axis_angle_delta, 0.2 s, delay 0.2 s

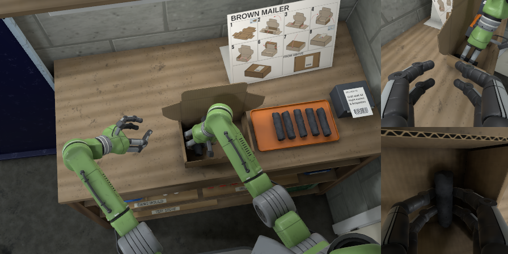R 579 58 848, 8 26 -96, -3 97 26, 24, tips 18 -20 147, 18 20 146, -18 20 147, -18 -20 147. L 590 241 1007, 42 -70 -58, -86 -51 0, 35, tips 18 25 147, 18 -25 147, -18 -25 147, -18 26 146. Base. Camera 104 146 2204, 37 -5 -93, -15 -99 -1

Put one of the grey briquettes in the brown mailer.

right position: 0.1 -1.3 7.0; rotation: -0.99 -0.07 -0.11 4.7; gripper: 3.0; thumb: 0.0 -0.4 0.0; index: 0.0 0.4 0.0; middle: 0.0 0.4 0.0; ring: 0.0 -0.5 0.0
left position: 0.0 0.0 0.0; gripper: 3.4; thumb: 0.0 0.0 0.0; index: 0.0 0.0 0.0; middle: 0.0 -0.1 0.0; ring: 0.0 0.1 0.0
base: 0.0 0.0 0.0
